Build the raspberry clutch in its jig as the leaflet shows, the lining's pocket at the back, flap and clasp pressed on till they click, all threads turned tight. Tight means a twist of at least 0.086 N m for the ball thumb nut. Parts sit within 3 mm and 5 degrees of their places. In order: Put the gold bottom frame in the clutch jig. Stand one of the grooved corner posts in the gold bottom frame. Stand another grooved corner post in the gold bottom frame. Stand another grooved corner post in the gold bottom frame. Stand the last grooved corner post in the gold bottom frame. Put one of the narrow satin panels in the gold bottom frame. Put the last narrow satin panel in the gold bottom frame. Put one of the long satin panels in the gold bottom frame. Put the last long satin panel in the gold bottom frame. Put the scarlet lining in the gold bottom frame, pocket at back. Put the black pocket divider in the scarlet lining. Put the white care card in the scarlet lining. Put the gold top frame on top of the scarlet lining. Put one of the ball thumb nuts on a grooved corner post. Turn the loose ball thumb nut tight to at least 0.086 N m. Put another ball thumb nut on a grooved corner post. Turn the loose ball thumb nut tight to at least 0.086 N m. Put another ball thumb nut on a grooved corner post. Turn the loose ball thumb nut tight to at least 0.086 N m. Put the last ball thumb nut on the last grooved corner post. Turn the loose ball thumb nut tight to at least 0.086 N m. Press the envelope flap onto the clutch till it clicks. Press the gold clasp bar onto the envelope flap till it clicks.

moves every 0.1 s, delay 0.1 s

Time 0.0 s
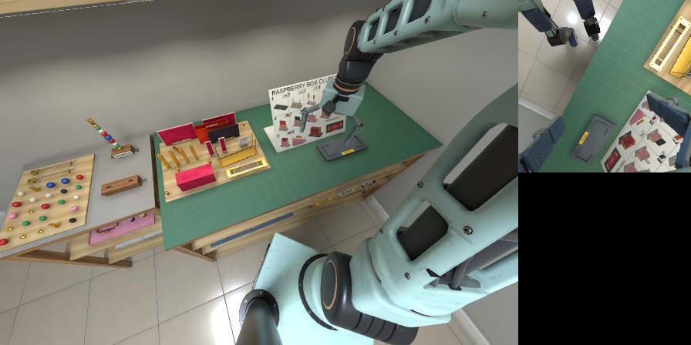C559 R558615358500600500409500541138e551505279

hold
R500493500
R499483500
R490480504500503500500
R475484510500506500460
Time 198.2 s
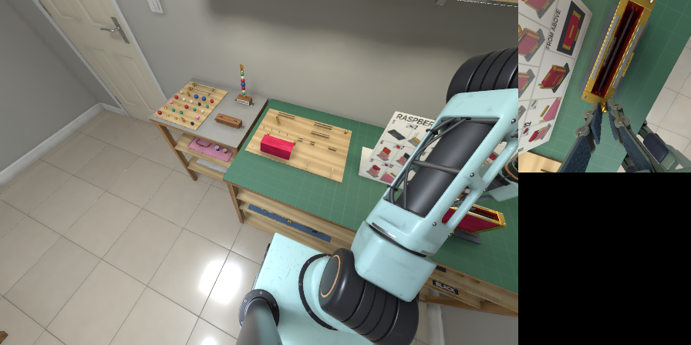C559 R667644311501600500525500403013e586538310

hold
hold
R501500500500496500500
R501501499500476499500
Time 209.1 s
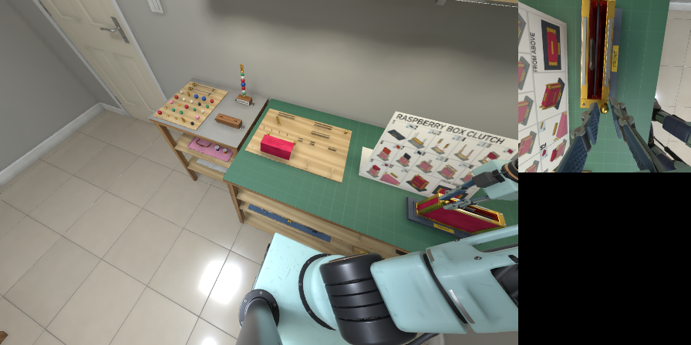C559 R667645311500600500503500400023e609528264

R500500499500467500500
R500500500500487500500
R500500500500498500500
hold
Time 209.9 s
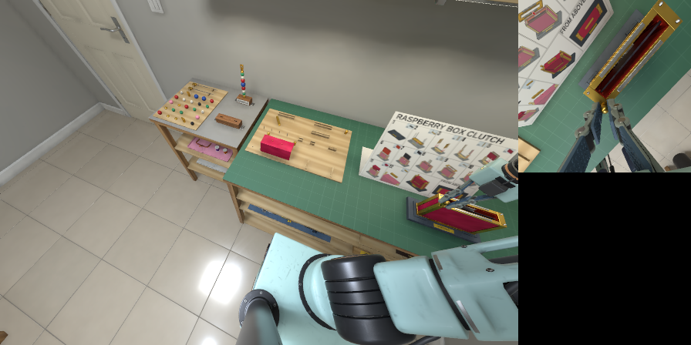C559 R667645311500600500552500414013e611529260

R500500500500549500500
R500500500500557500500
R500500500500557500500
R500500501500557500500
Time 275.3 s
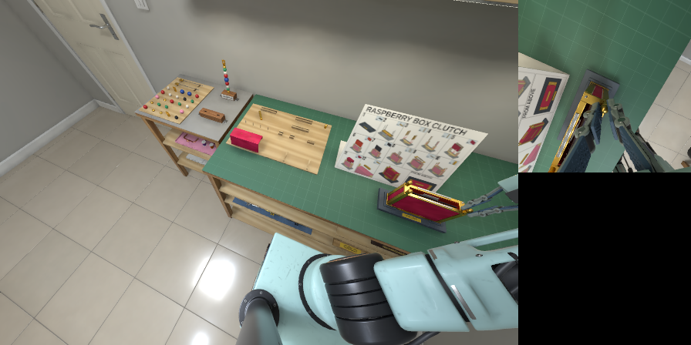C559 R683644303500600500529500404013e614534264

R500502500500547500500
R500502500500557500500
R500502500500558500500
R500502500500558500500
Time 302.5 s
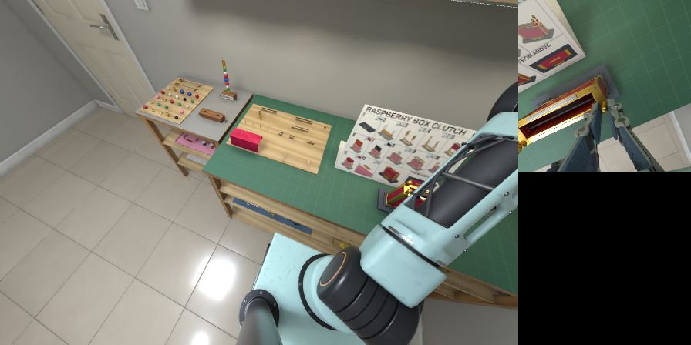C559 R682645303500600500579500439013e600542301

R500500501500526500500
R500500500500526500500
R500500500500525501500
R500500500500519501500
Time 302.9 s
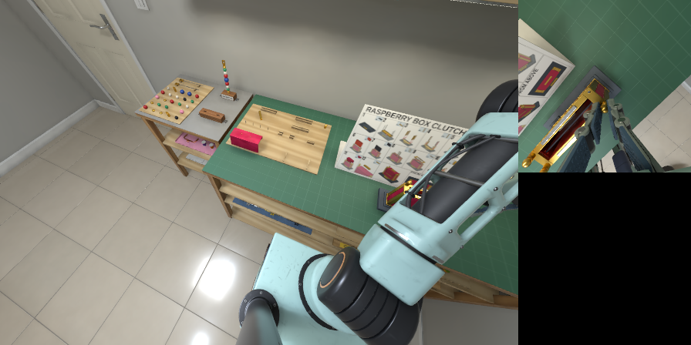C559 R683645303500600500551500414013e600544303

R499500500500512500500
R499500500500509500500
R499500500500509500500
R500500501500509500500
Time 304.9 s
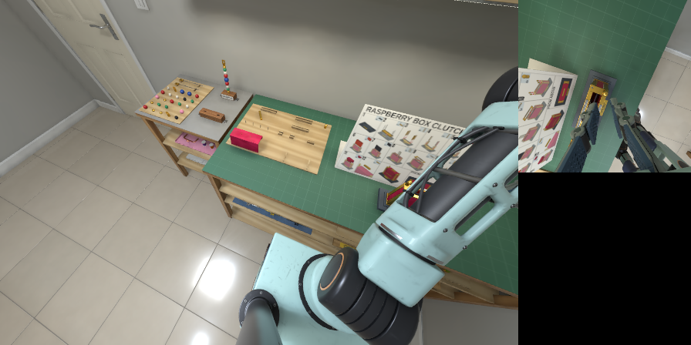C559 R682618303501600500521500402024e594536301

R488450518500489500500
R480470530502468500500
R474489541503454499500
R469499549503449498500
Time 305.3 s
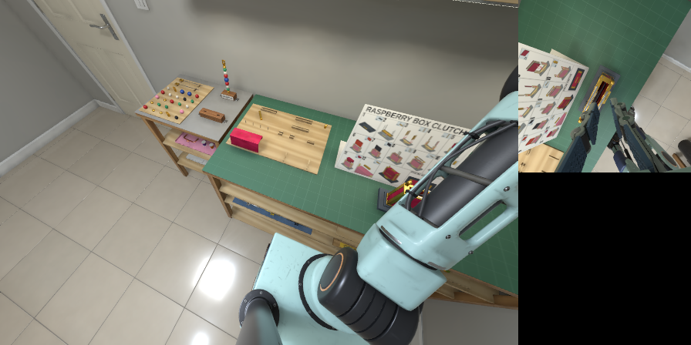C559 R677597311501600502541501409024e590529298

R465504553503449497500
R464505554503449497500
R465505553503449496500
R464505555503448495500
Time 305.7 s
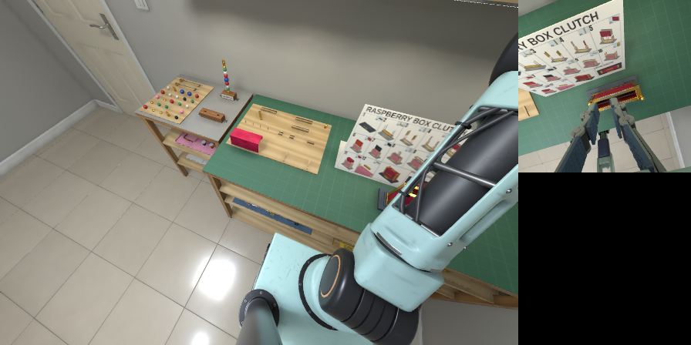C559 R663598333501600507593501463024e579523299

R465505554503449494500
R465505554503448494500e486500508
R465505554503448494500
R464506555503448493500
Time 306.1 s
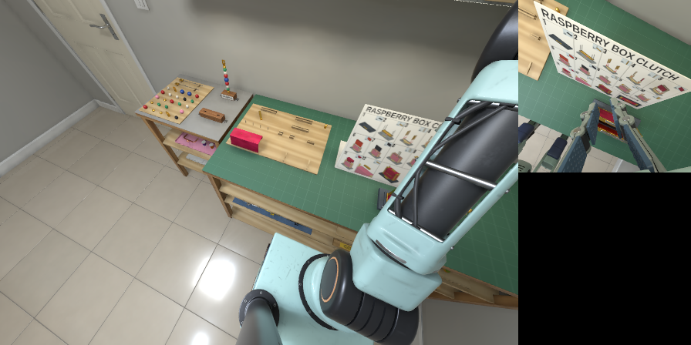C559 R648600357502599512592493539024e572522301

R465506554503449491500
R465505554504449490500
R465504554506450487500
R466504555509450483500
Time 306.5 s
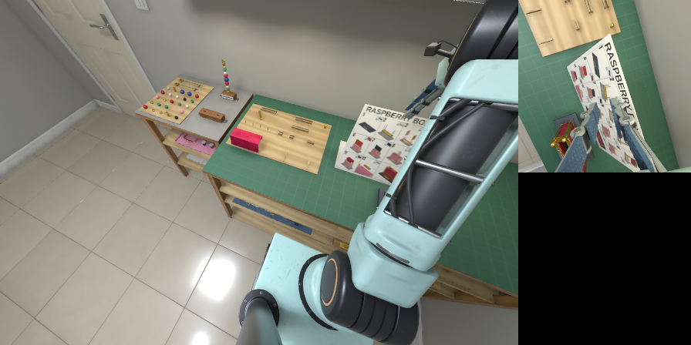C559 R630603383504598519528481594024e567524306

R464504555511450480500
R465504554511451479500
R466505554511452476500
R466505555510453474500
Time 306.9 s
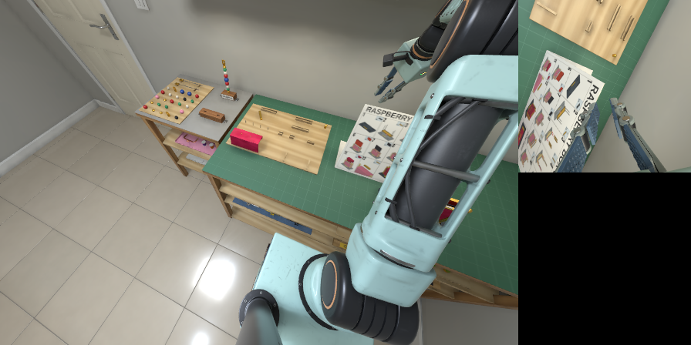C559 R615605407511592539450472582024e562523306

R466507553508454473500
R470511548506456473500
R476523538499465480500
R482540528491478490500
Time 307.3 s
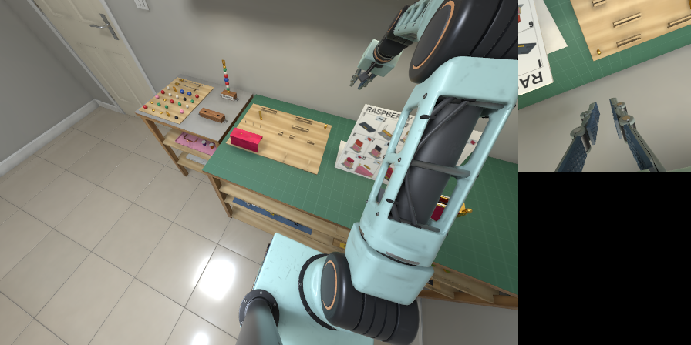C559 R602608427513583554407492535024e562526310

R489549518485490499500
R496548507484497504500
R500543500484500505500
R501546499488501504500
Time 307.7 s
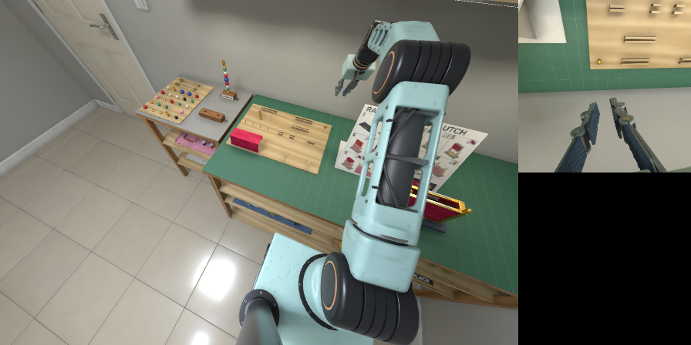C559 R596627435507592540401502515024e565546325

R500556500494500502500
R500562500
R501559501
R500553501
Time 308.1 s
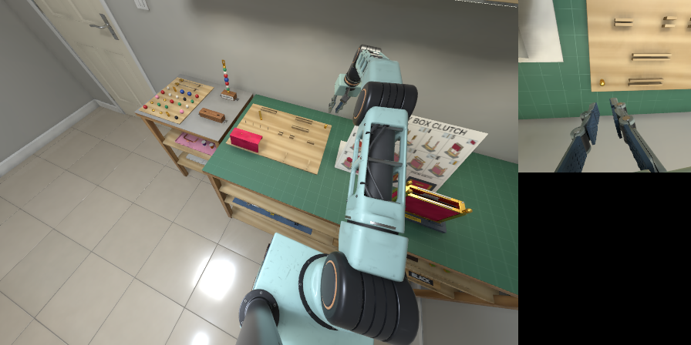C559 R596650435504596528401500514024e568565332

R500537501
R500520500
R500508500
hold
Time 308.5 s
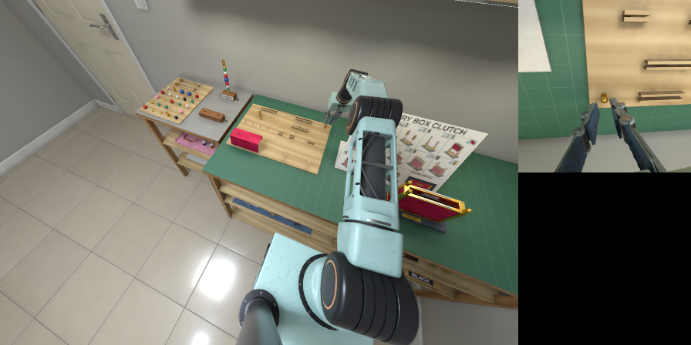C559 R596667435504596529401500515024e568574334

hold
hold
R501501503502500499500
R501503505503500499500
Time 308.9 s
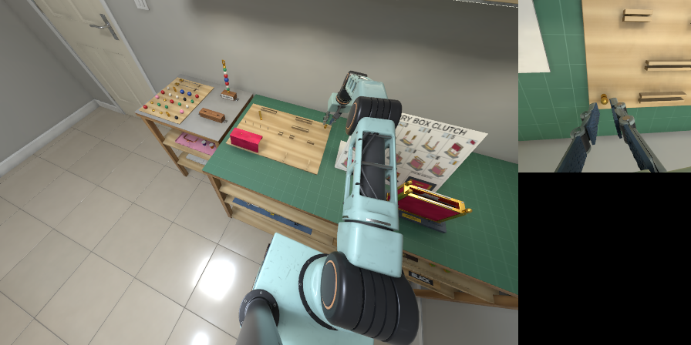C559 R596668435504596529401500515024e568574334

R500507504502500500500
R500512502
R501514500
R500512500
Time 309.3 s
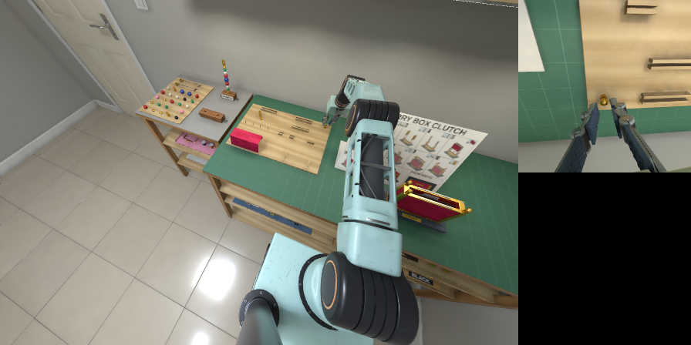C559 R597672436505595531401500515024e569576335

R500508500
R500505500
R500502500
hold
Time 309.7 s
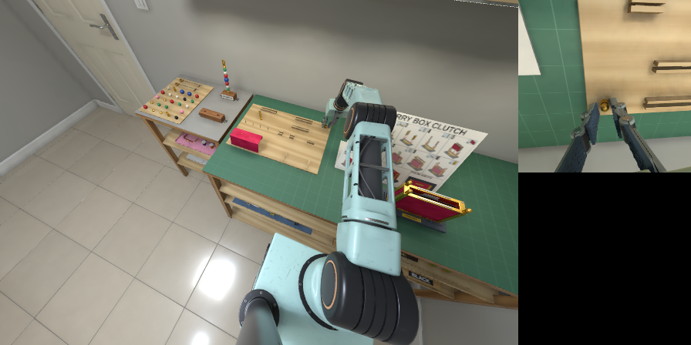C559 R597675436505595532401500515024e569578335

hold
R500500500500500500477
hold
hold
hold
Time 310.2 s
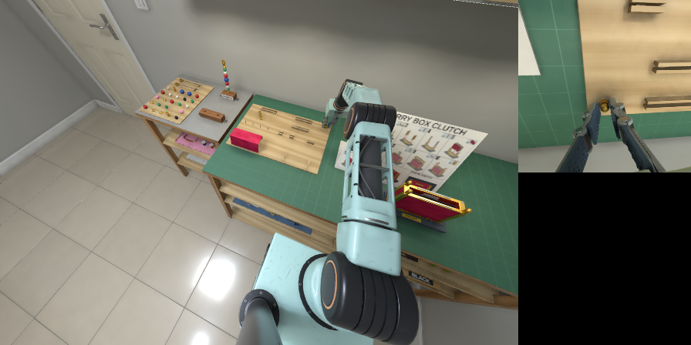C559 R597675436505595532401500515015e569579335

hold
hold
hold
hold
R500492500
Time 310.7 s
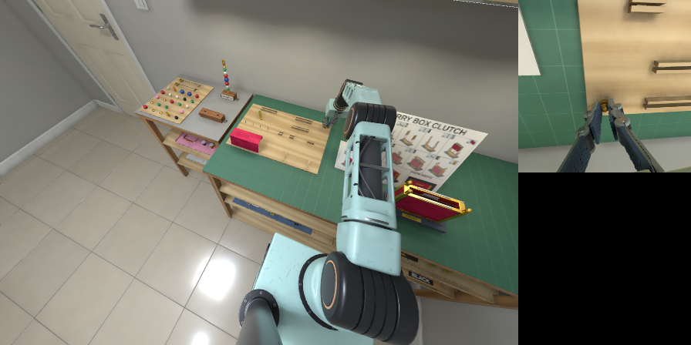C559 R597675436505595532401500515013e569579335

R499484498
R494483485
R489489471
R485493459
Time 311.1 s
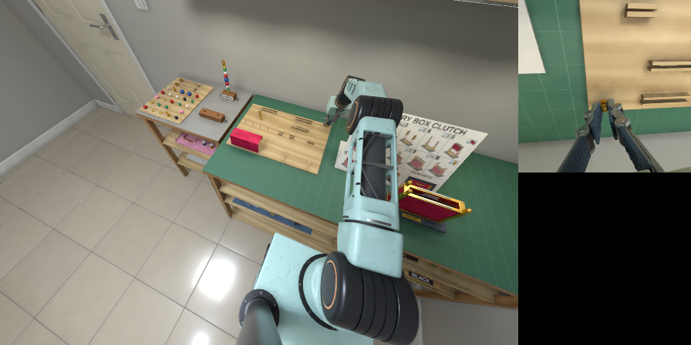C559 R596670434505595532401500515013e568570334

R482496451
R483502454
R487507463
R492512478
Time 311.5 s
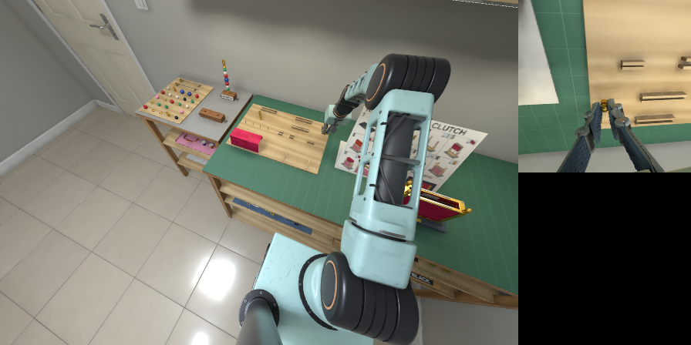C559 R589668416505594533401500515013e565548326

R497513491
R499510499
R500505500500500500500
hold
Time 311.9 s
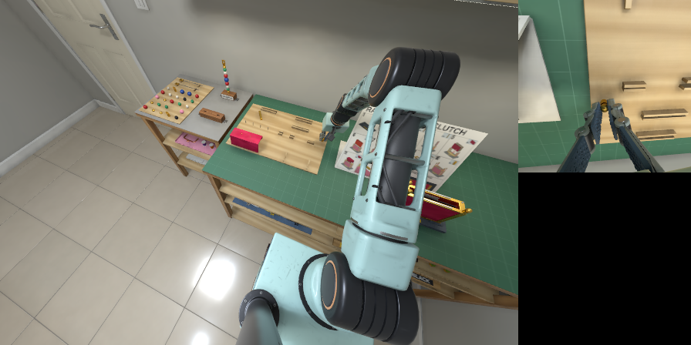C559 R587673410505595532401500515013e565546325

hold
hold
R500502500
R500504500
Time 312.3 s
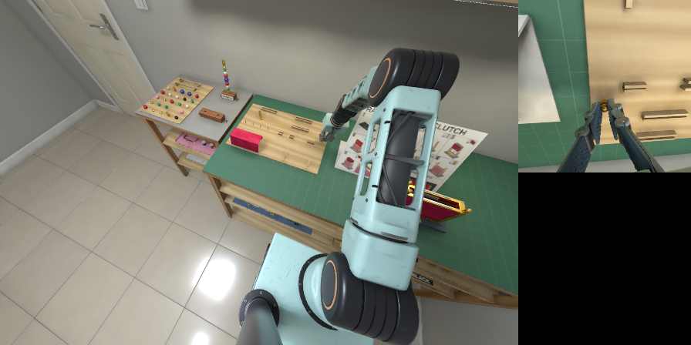C559 R587673410505595532401500515013e565546325

R500506500
R500506501
R500506500
R500505500
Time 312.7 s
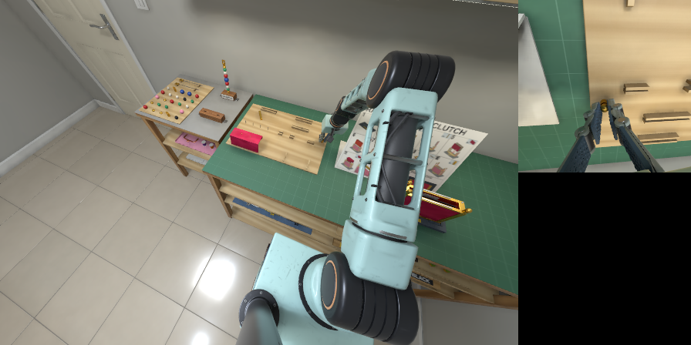C559 R587675410505595532401500515013e565548326

R500500500
hold
hold
hold
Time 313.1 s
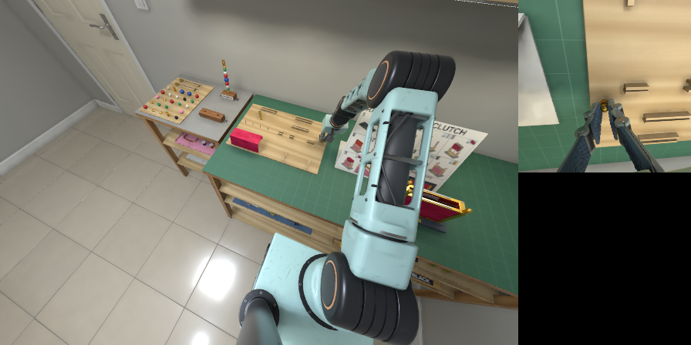C559 R587675410505595532401500515013e565548326

hold
hold
R500500500500500500510
hold
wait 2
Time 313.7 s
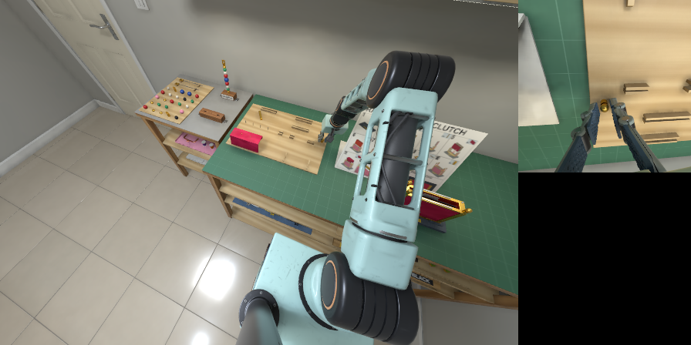C559 R587675410505595532401500515024e565548326

R500496500
R500490500
R500484500496500501500
R500480502488500502500
